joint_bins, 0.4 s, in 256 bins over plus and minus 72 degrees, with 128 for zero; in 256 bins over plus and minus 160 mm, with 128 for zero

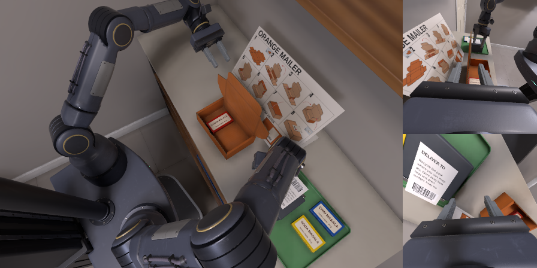R joints 5 31 1 98 -21 49 -30, 490 -241 109, 5 9 -100, -63 77 4, 69. L joints 1 54 -19 54 60 98 66, 598 121 250, -12 -93 -35, -99 11 4, 40. Torso joints 555. Base. Camera 231 -288 865, 21 35 -91, 78 -62 -6

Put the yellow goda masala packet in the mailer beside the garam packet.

160 125 137 117 133 137 66 160 128 128 128 128 128 128 128 92 128 128 128 128
